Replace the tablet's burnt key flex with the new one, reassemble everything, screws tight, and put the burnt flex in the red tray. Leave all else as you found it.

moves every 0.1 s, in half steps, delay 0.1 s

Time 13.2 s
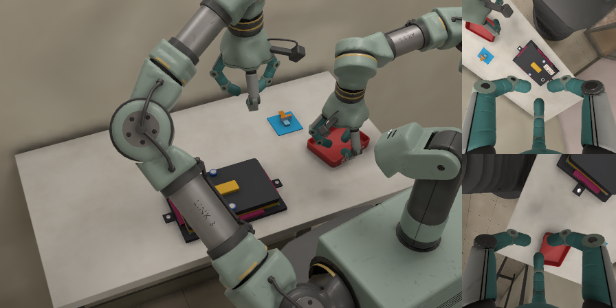C546 R557741483500600500462500592029t500477633i520511632m480511632e623679506 L504685460505600500517499401029t500523633i519489632m481489632e464663413

L479492489501496508500
L485494491
L492496495500498502500
hold
hold
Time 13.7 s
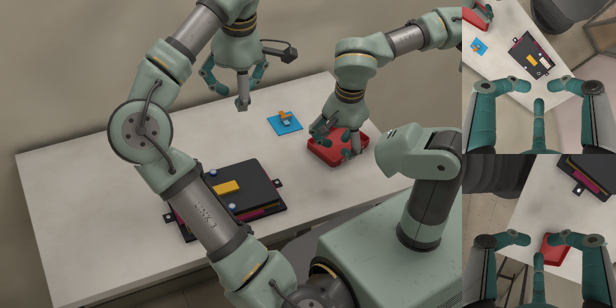C546 R557741483500600500462500592029t500477633i520511632m480511632e623679506 L500684459500600500519500402029t500523633i519489632m481489632e463661410

hold
hold
L500498496500506500500
L500498496500544500500
L500498496500586500500
L500498498500614500500
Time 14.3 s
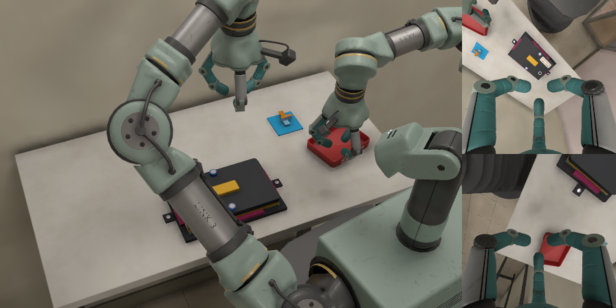C546 R557741483500600500462500592029t500477633i520511632m480511632e623679506 L500684458500600500495500400029t500523633i519489632m481489632e463661411

L502498498500622500500
L502498498500624500500
L502498496502624500500
L500498496502624500500
L500498498500626500500
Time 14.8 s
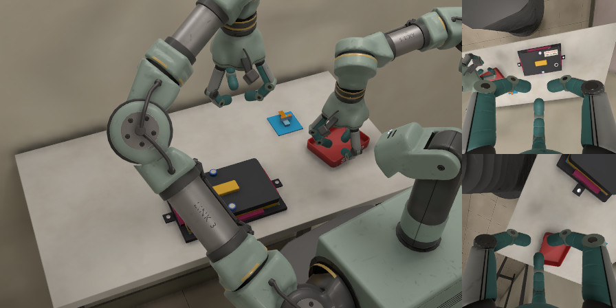C546 R557741483500600500462500592029t500477633i520511632m480511632e623679506 L500684458500600500415500448029t500523633i519489632m481489632e463662411

L500498498500626500500
L502496498500626500500
L500498496500624500500
L500498496500624500500
L500498498502624500500
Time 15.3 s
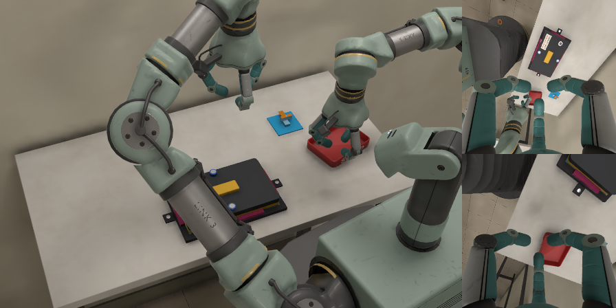C546 R557741483500600500462500592029t500477633i520511632m480511632e623679506 L500684458500600499409501542029t500523633i519489632m481489632e463661411

L500498498502626500500
L500498498502626500500
L502498496500624500500
L502498496500624500500
L502498498500624500500
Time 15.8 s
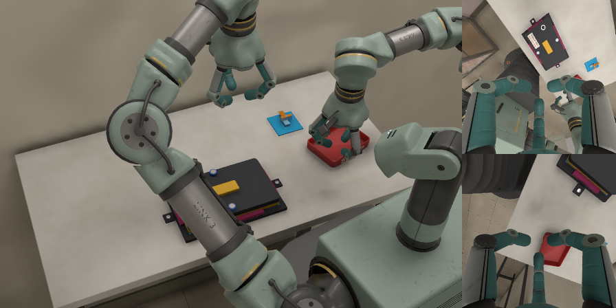C546 R557741483500600500462500592029t500477633i520511632m480511632e623679506 L500684458500600500495500600029t500523633i519489632m481489632e463661411

L500498498500626500500
L500498498500626500500
L500496496502626500500
L500496496502624500500
L500498496500624500500
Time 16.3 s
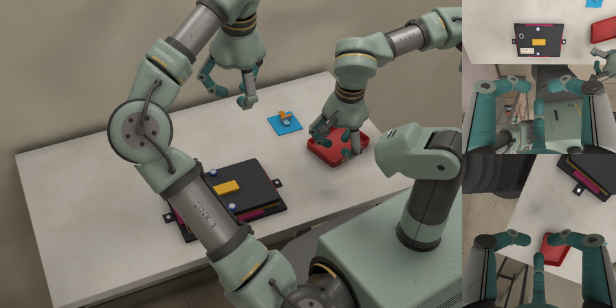C546 R557741483500600500462500592029t500477633i520511632m480511632e623679506 L500684458500600500575500566029t500523633i519489632m481489632e463661411

L500498498500624500500
L502498498500626500500
L502498498500626500500
L502500496500608500500
L502498496500566500500
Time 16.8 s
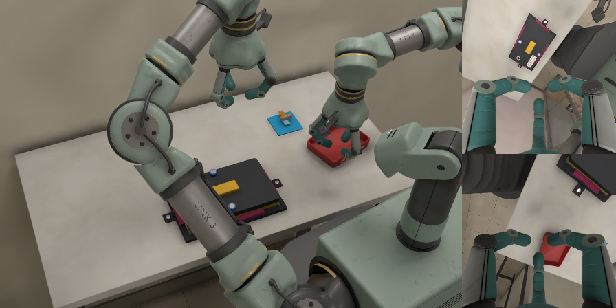C546 R557741483500600500462500592029t500477633i520511632m480511632e623679506 L500684458500600500597500476029t500523633i519489632m481489632e463661411

hold
hold
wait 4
L500500496
hold
hold
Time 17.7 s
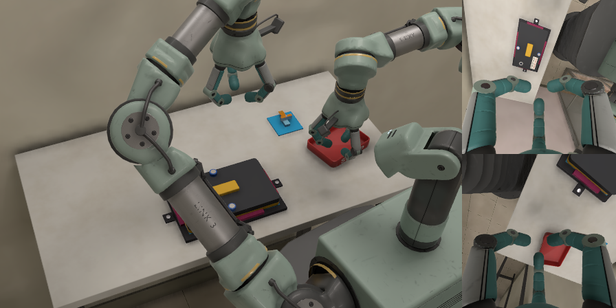C546 R557741483500600500462500592029t500477633i520511632m480511632e623679506 L500684458500600500594500465029t500523633i519489632m481489632e463661411

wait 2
L500498496
L502500494500498498500
L503500488498494494500
L505504482493490492500
L506504476491486491500e491500489
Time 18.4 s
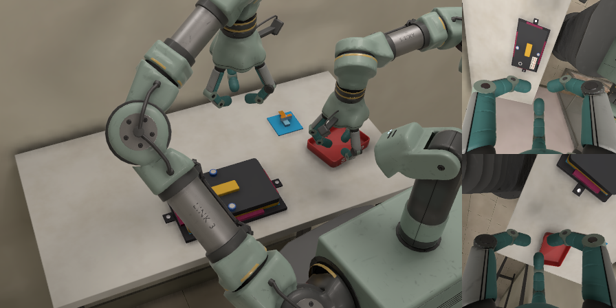C546 R557741483500600500462500592029t500477633i520511632m480511632e623679506 L500685457502600499594498467029t500523633i519489632m481489632e462662410

L508508473489482487500e489500485
L510506469487478485500e485502481
L514508465485476481500e483506481
L517508461483472479500e480506477
L519508461480468475500e478508473
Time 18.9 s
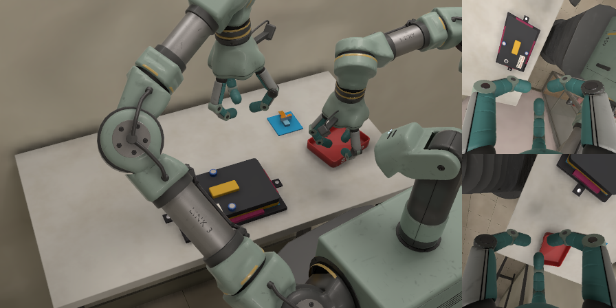C546 R557741483500600500462500592029t500477633i520511632m480511632e623679506 L503687450516598489597482486029t500523633i519489632m481489632e459662405

L524504462478464473500e476508472
L526502464478460469500e474510470
L530500466476458468500e472512466
L530498470476454466500e471514462
L531492478474452464500e471514460
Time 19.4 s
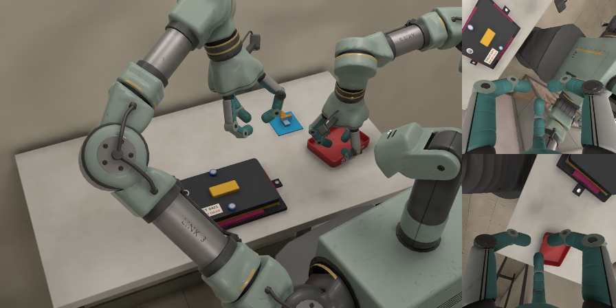C546 R557741483500600500462500592029t500477633i520511632m480511632e623679506 L510688442544588481589460522029t500523633i519489632m481489632e453664397

L529488486473448462500e471516456
L528484494473446458500e471518454
L524482502473444456500e469522450
L519478513471440454500e469524450
L509476521471438452500e470524448
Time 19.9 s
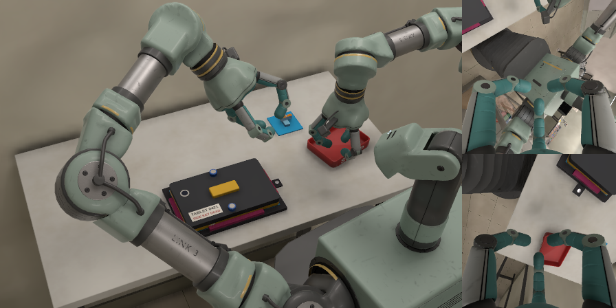C546 R557741483500600500462500592029t500477633i520511632m480511632e623679506 L516685441573568489559446560029t500523633i519489632m481489632e446668385

L500476532471436452500e472526446
L489476541471436450500e474528446
L475478548471434450500e476530445
L461482553470434448500e476534443
L448486556472432448500e478534443
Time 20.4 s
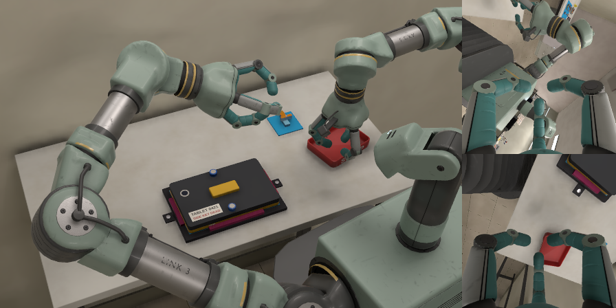C546 R557741483500600500462500592029t500477633i520511632m480511632e623679506 L514679451592535520499453588029t500523633i519489632m481489632e440674372

L433492555472432448500e480536443
L419500553472434448500e482536443
L409512550471434450500
L401522545471436450500
L396530537473436450500
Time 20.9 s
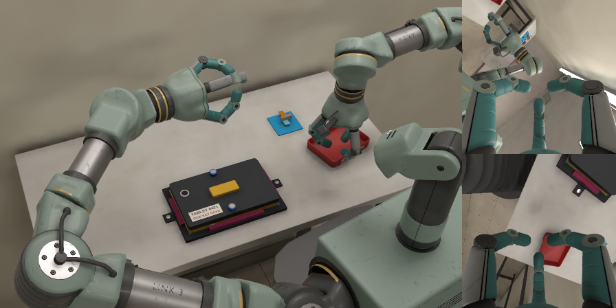C546 R557741483500600500462500592029t500477633i520511632m480511632e623679506 L494679466576507565436491576029t500523633i519489632m481489632e436682359

L392540529475438452500
L389550519475440454500
L391558511473442456500
L396564503475444458500
L401568495475448460500
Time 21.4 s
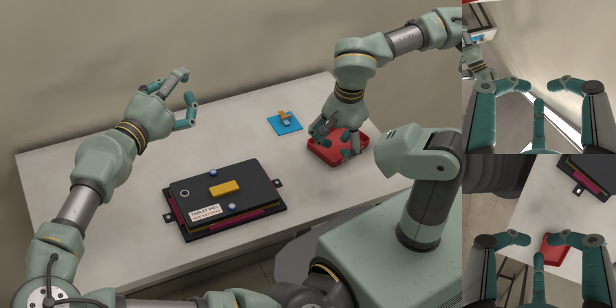C546 R557741483500600500462500592029t500477633i520511632m480511632e623679506 L467691471539501592413532537029t500523633i519489632m481489632e435691347

L409572486477452461500
L416572480478454463500
L426572475480458465500
L436568472480462469500
L446566472482466473500
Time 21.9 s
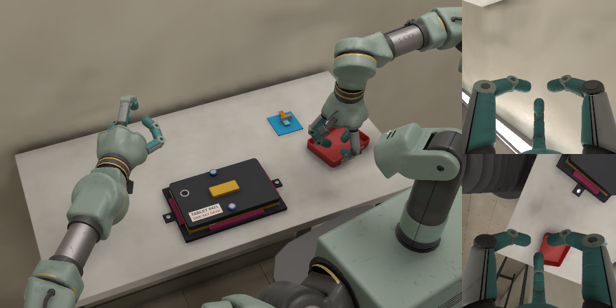C546 R557741483500600500462500592029t500477633i520511632m480511632e623679506 L447709467506511599420560499029t500523633i519489632m481489632e435698338

L454560471482470477500
L462554472485474479500
L472546474487478483500
L478538477491482485500
L485530481493486488500
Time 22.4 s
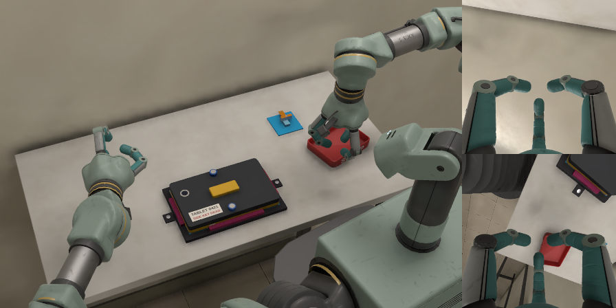C546 R556741483500600500462500592029t500477633i520511632m480511632e623679506 L438722461489522597433571477029t500523633i519489632m481489632e436703334

L491520487493490492500
L495510492496494496500
hold
hold
hold
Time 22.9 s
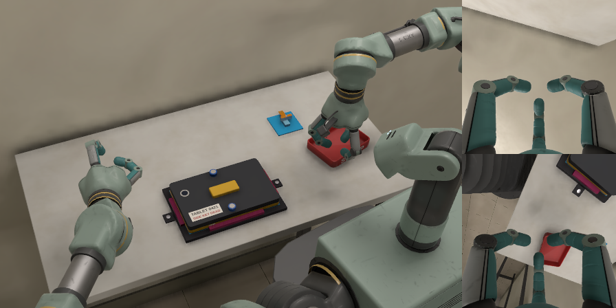C546 R556741483500600500462500592029t500477633i520511632m480511632e623679506 L436725459486525596437573471029t500523633i519489632m481489632e436704333

hold
hold
L506494500
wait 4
L502496500
L498494502498496498500
L494490506496492496500
